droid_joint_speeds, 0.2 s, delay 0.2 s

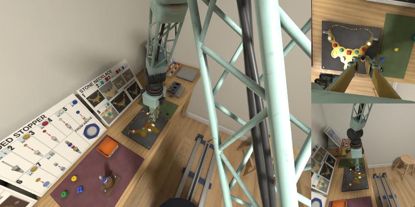R joints -50 38 120 2 22 -42, 443 503 57, -1 1 -100, 100 0 -1, 20. Torso joints 143. Camera 46 251 730, 56 34 -75, 52 -85 0

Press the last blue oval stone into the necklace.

[0.15, 0.06, -0.22, -0.04, 0.14, 0.99, 0.89, 0.000]
